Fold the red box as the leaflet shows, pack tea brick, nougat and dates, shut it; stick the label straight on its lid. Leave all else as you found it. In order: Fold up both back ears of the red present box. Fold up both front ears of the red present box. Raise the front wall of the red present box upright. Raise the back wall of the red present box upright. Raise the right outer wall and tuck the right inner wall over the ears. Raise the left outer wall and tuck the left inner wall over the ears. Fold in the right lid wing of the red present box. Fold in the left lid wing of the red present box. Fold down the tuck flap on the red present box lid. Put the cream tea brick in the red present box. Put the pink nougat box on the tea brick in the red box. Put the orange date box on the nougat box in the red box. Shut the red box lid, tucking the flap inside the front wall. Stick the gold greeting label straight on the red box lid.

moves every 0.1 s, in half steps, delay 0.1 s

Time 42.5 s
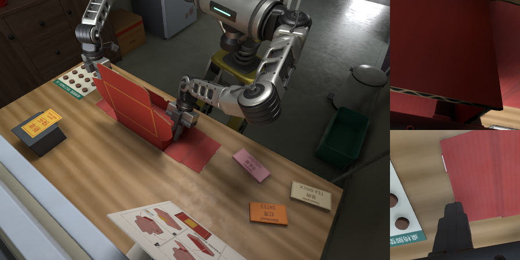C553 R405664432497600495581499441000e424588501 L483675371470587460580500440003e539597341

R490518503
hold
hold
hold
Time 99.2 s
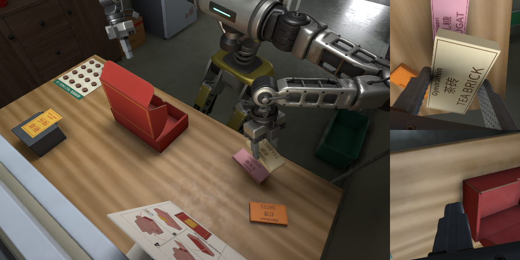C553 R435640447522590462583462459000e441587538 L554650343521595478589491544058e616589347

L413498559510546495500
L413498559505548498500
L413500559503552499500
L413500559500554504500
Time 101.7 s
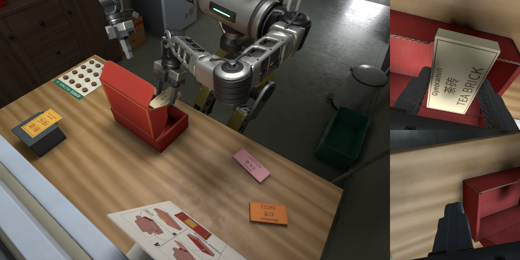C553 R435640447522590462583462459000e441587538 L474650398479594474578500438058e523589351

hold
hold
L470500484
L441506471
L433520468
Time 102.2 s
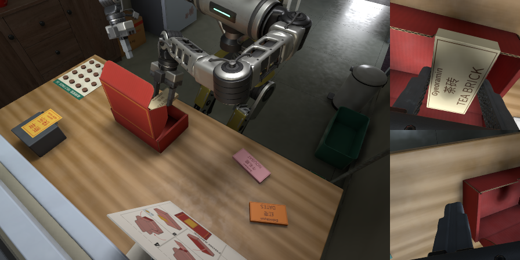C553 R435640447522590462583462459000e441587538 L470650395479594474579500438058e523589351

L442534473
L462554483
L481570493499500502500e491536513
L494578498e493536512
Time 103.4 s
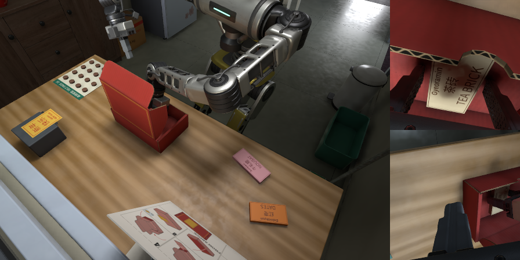C553 R435640447522590462583462459000e441587538 L459675390479594473579500439074e520602356

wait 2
L503452503
L508406507
L523394513e506438483
L542408518500498500500
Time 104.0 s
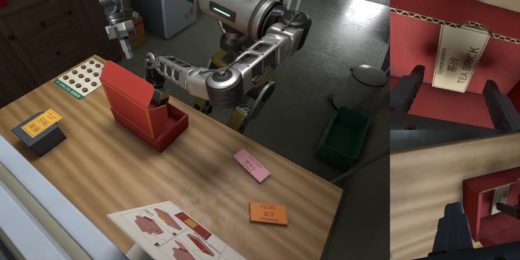C553 R435640447522590462583462459000e441587538 L460662391479594473579501439074e520598355

L569436522500482500500
L593466519501464498500
L602486490499456497500
L599496459498456499500e549496461
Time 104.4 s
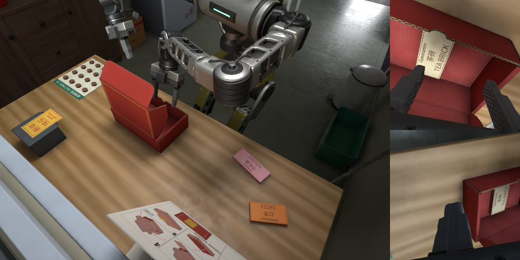C553 R435640447522590462583462459000e441587538 L476649395484594470588501453074e523590351

L597500443500456500500
L595502436501454498500
L596502434501454498500
L595500436501456498500
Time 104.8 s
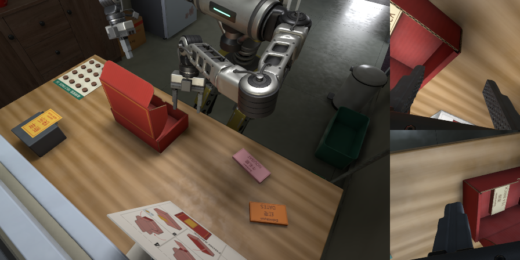C553 R435640447522590462583462459000e441587538 L497649382494594466599501485074e537590342

L595502438501456498500
L595504438499456497500e608496471
L595504438500454496500e613492479
L596504441503452493500
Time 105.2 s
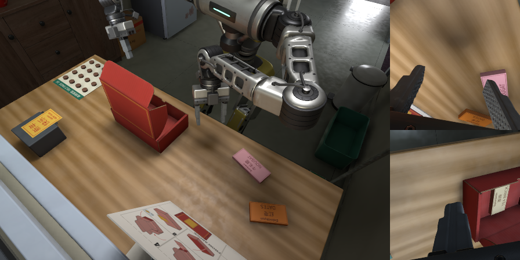C553 R435640447522590462583462459000e441587538 L518649368506594467598500518074e559591334

L594512440504454491500
L591524441502456494500
L585544447497458501500
L576554454493464508500
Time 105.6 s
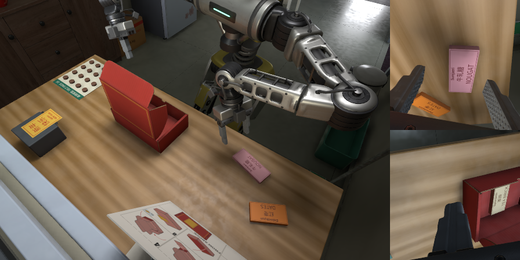C553 R435640447522590462583462459000e441587538 L538653355520594474586495551074e586591334

L545536472493478506500
L514512491
hold
hold
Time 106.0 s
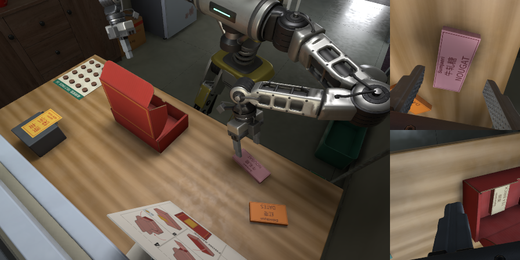C553 R435640447522590462583462459000e441587538 L546660350521594473578500562074e600593338

hold
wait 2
L497498501
hold
hold
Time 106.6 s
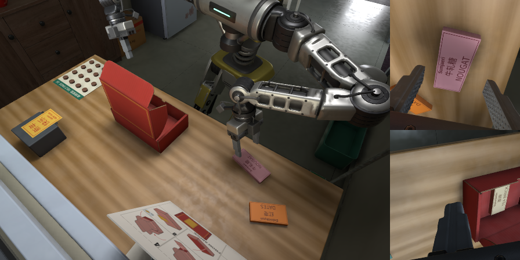C553 R435640447522590462583462459000e441587538 L546660351521594473579500562074e599593338

hold
L514522480
L527544463
L526560467500498500500
L514564482e502508501
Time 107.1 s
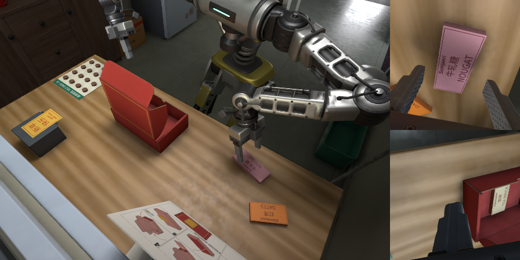C553 R435640447522590462583462459000e441587538 L549664347521594473578500562074e603594339

L505548493
L501526498500500500480
L502512501
L500504500
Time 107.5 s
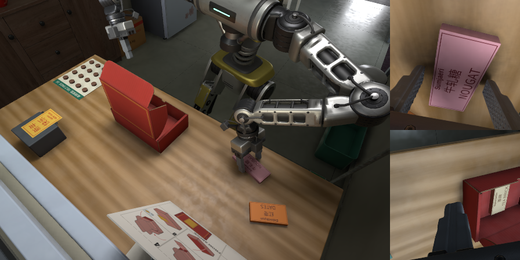C553 R435640447522590462583462459000e441587538 L551675344522594474578500563062e602596339

hold
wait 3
L500488500
L500470500
L495438502
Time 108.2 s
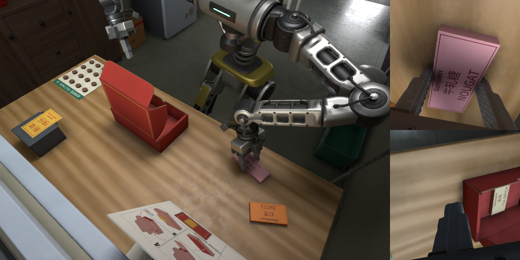C553 R435640447522590462583462459000e441587538 L551674344522594474578499563055e603595339

L489412506500502500500
L479406515504514495500
L469416525509530493500
Re499500502 L447444537510540491500e437482474
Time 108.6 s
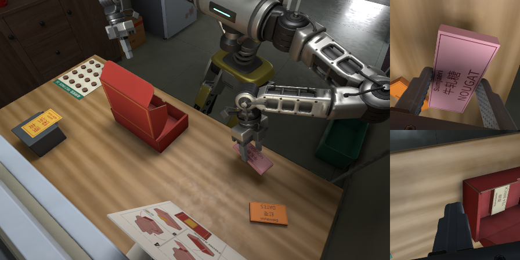C553 R435640447522590462583462459000e441587538 L548658346521594474581498559055e604592340

L429472550507546492500e402486466
L419490554504550495500
L418496558503552499500
L419498559501552503500
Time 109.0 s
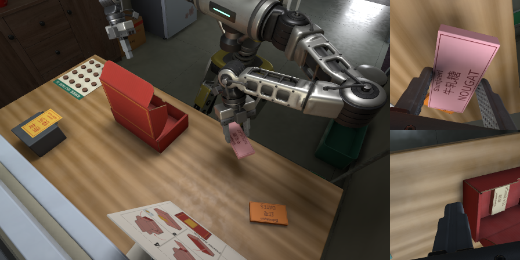C553 R435640447522590462583462459000e441587538 L534649356517595472595491528055e586589334

L419500559500552506500
L418498558498554512500
L418498558497556514500e417494509
L418500558498556510500
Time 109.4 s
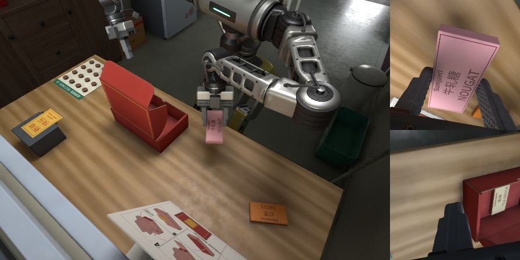C553 R435640447522590462583462459000e441587538 L516649369501595468599495488055e564590333

L418500556500554506500
L418500556501552503500
L418500556501548503500
L418500558500528500500e417498539
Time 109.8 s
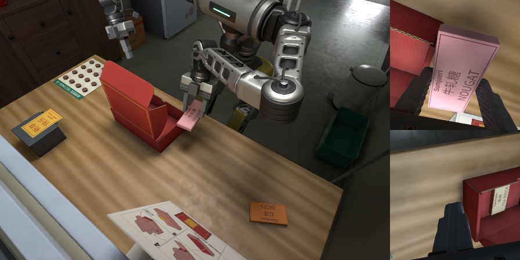C553 R435640447522590462583462459000e441587538 L498649381483594471586500449055e546590337

L418500558500510500500e410498549
L418500556e417504554
L424500552e431506551
L454500531e460502532
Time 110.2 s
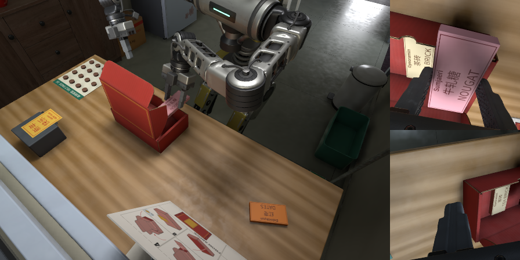C553 R435640447522590462583462459000e441587538 L480649394479594473578499438055e528590347

L486500509
L501500498
hold
hold
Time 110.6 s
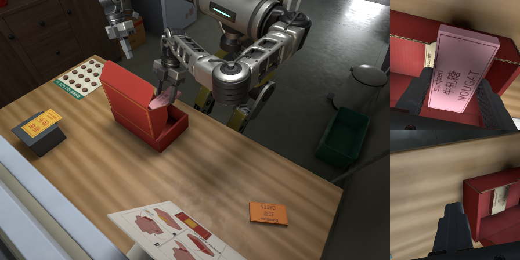C553 R435640447522590462583462459000e441587538 L474649398479594473578500438055e523590352

L500500500
L486502492
L459504478
L443510470
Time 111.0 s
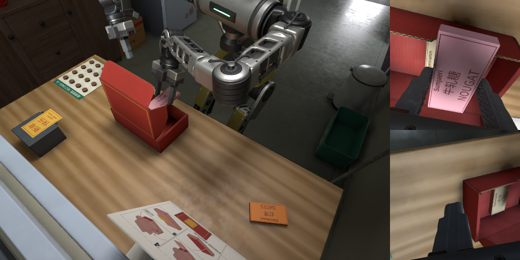C553 R435640447522590462583462459000e441587538 L472650397479594473579500438055e523590352

L441518471
L452532475
L466550483
L482564491e495526509
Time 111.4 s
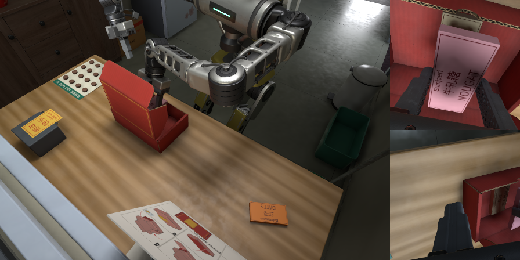C553 R435640447522590462583462459000e441587538 L460655391479594473579500438055e521593354

L493570497
L498558499
L499536502
L500516500
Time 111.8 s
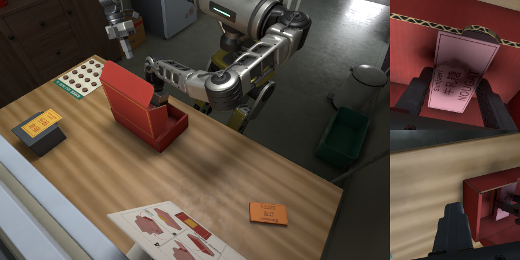C553 R435640447522590462583462459000e441587538 L458669390479594473579500438055e520600356

L500508500
L500504500500498500519
hold
hold
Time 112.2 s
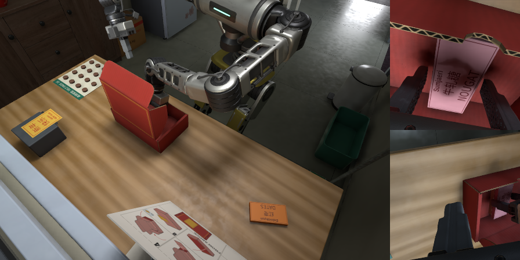C553 R435640447522590462583462459000e441587538 L458671390479594473579500439074e520601356

hold
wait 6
L507450503
L516404508e506446483
L541402522e508446484
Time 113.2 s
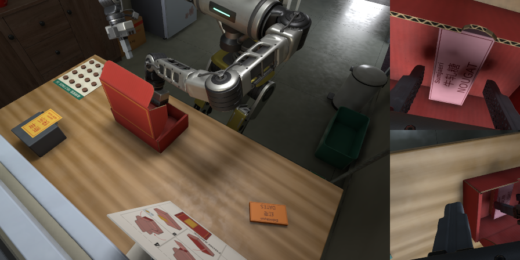C553 R435640447522590462583462459000e441587538 L459663391479594473579500439074e520599355

L568428530500502500500e519460477
L593458514500504500500
L607482490500508500500
L607494462501516498500
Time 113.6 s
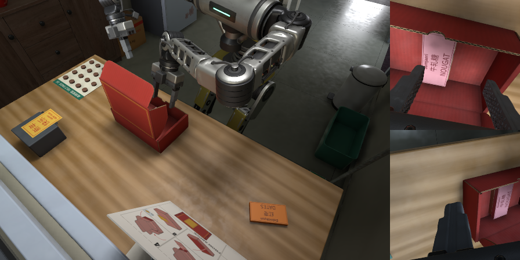C553 R435640448522590462583462459000e441587538 L476650395478594474577501437074e525590350

L601498443501522498500
L599502433500524494500e628488440
L599502431504524489500e644482455
L596500430512526481500
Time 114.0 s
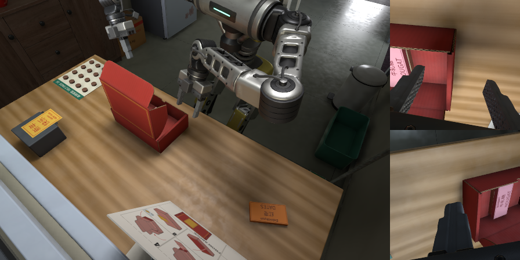C553 R435640447522590462583462459000e441587538 L497649382476595478566499425074e548589337

L592500424517526479500
L586502417516528491500
L579502412513530505500
L576502409501528513500
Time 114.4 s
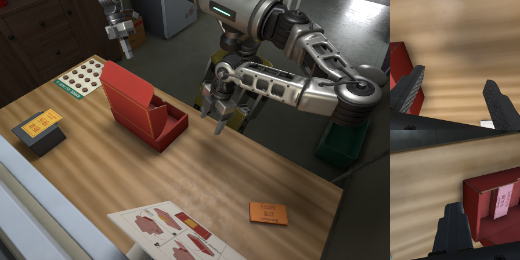C553 R435640447522590462583462459000e441586538 L517649365481598494549504413074e585587334

L573502406491524518500
L575502405485524516500
L575502405484522509500e598508581
L575502407490524505500e567510566
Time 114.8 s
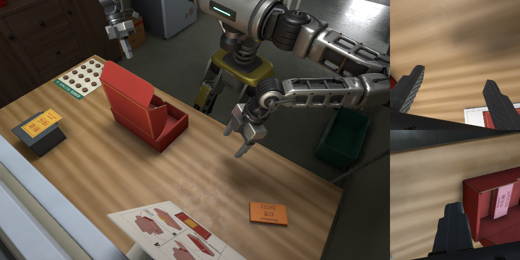C553 R435640447522590462583462459000e441586538 L533649345468595493531503405074e619589349

L573500406496526500500e544508547
L575502407498526499500
L574504408498526499500
L571510410498526499500
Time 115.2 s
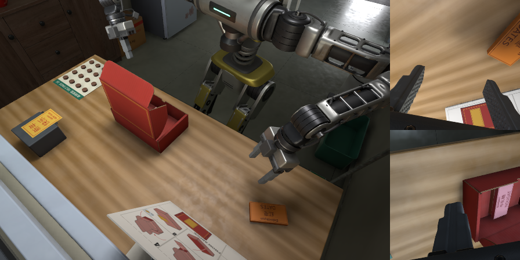C553 R435640447522590462583462459000e441587538 L549650324466594496513501401074e630590360

L569520411498526499500
L567542416500528500500
L559556426500526500500
L534540455498516499500
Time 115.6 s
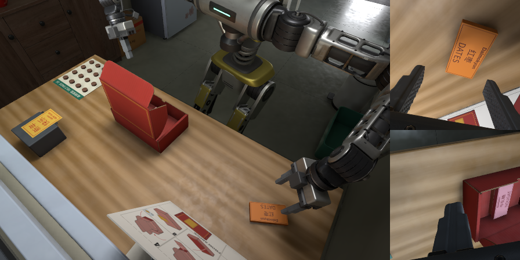C553 R435640447522590462583462459000e441587538 L564656305465594503494501400074e629590358

L512514485
hold
hold
hold
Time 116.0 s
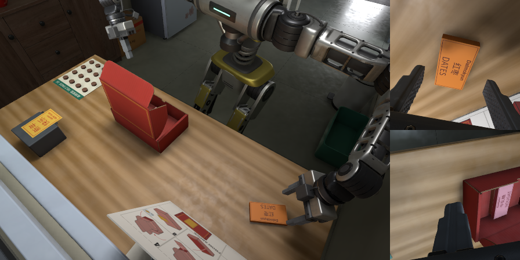C553 R435640447522590462583462459000e441587538 L567660302466594504489500401074e626590356

hold
hold
L497500501
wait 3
L475522503
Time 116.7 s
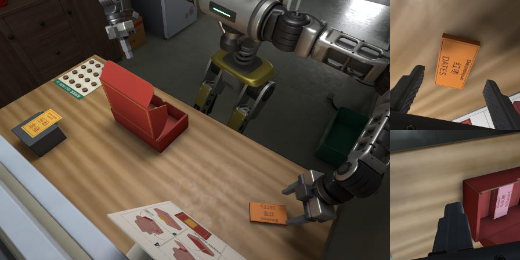C553 R435640447522590462583462459000e441587538 L566660302466594504489500401074e626590356

L453544505
L457560505
L475564503
L490548503
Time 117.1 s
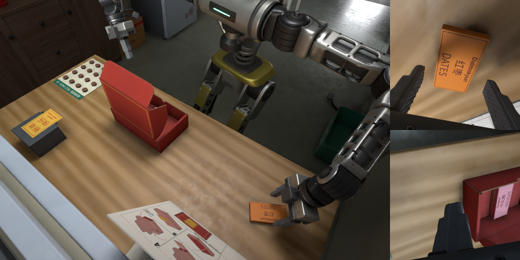C553 R435640447522590462583462459000e441587538 L559668303466594504489500401074e622590351

L497526501
L500510500
hold
hold
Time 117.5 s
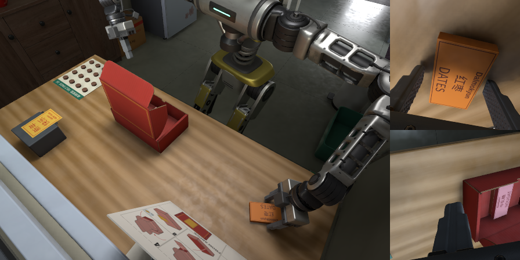C553 R435640447522590462583462459000e441587538 L558675303466594504489500401074e619591349

L500500500500500500481
hold
hold
hold
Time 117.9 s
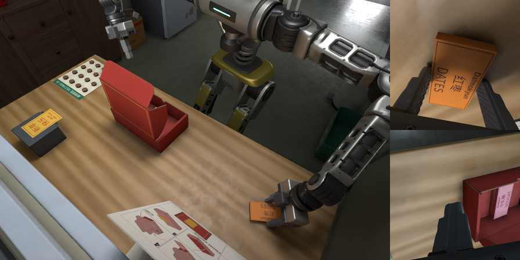C553 R435640447522590462583462459000e441587538 L558675303466594504489500401057e619591349

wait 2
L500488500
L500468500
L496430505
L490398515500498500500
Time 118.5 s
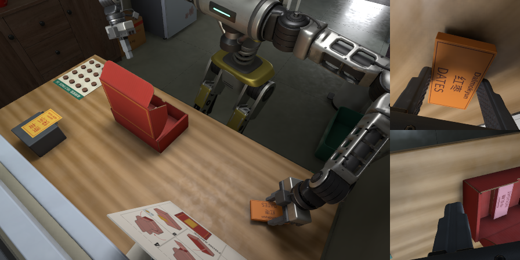C553 R435640447522590462583462459000e441587538 L558670303466594504489500401057e620590350

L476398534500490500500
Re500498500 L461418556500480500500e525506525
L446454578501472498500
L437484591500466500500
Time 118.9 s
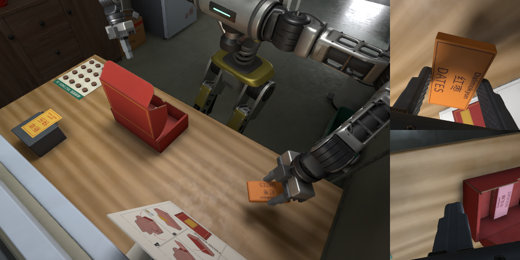C553 R435640447522590462583462459000e441587538 L552650312466594500500499400057e626590356

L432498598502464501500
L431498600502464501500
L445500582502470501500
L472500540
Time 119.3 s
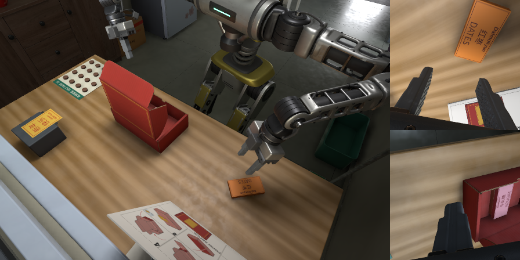C553 R435640447522590462583462459000e441587538 L537649333467594491525499403055e626590355

hold
hold
L534520479500508500519
L568540458500516500500
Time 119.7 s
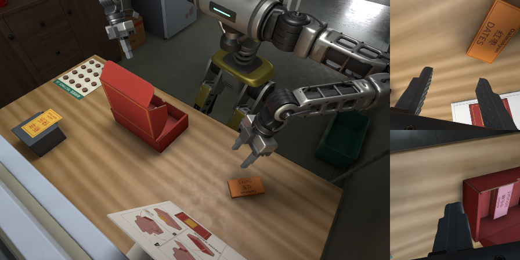C553 R435640447522590462583462459000e441587538 L536650336467594490528500404055e624589353

L583550451500518500500
L576546454500518500500
L548528471500512500500
hold
